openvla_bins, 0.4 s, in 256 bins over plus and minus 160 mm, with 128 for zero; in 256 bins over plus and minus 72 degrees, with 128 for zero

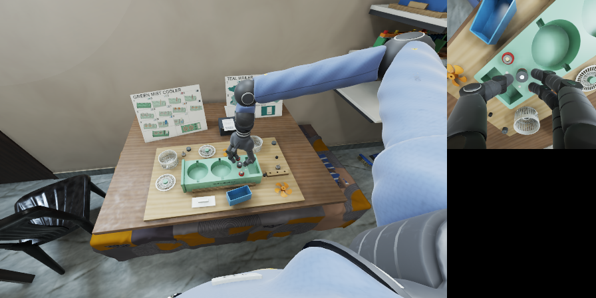R 82 57 846, 0 68 73, -82 -42 39, 31, tips 0 -27 177, 15 27 178, -15 26 178. Base. Head -18 47. Camera 1594, 0 -68 -73

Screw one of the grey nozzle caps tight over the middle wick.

128 128 129 128 83 80 52 128 128 128 128 128 128 128 128 128 128 128 128 128 128
